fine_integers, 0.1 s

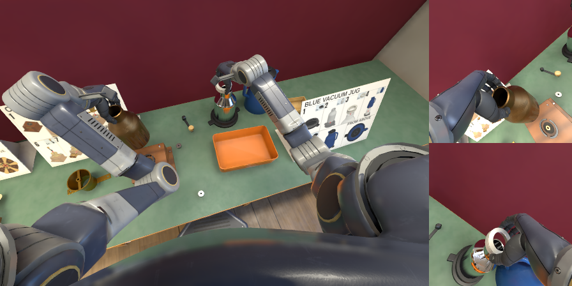R 630 -141 246, 21 5 -98, 96 20 21, 61, tips 15 8 125, 22 84 125, 4 84 125, -13 78 122, -28 80 109. L 489 250 318, 4 0 -100, -100 3 -4, 49, tips 15 -16 124, 21 -80 125, 4 -80 126, -12 -74 122, -28 -75 109. Base. Head -10 62. Camera 98 -12 752, 46 -8 -88, -17 -99 0
63012,-14132,24564,18926,23271,2561,6098,1480,810,12467,2164,8376,12527,412,8440,12534,-1278,7772,12209,-2793,8019,10912,48888,24986,31833,-21687,22353,-398,4888,1480,-1611,12424,2137,-8014,12549,374,-7982,12573,-1224,-7357,12201,-2758,-7510,10942,0,0,0,-1729,10820

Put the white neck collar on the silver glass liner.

63325,-16046,24587,19168,22954,2588,4617,1610,2504,12353,2090,7307,12427,455,7857,12432,-1275,7714,12204,-2788,8004,10914,48870,24991,31919,-21688,22350,-405,3390,1729,-4323,11813,2003,-6065,12250,352,-7168,12427,-1226,-7342,12198,-2752,-7496,10942,8,3,2,-1741,10804
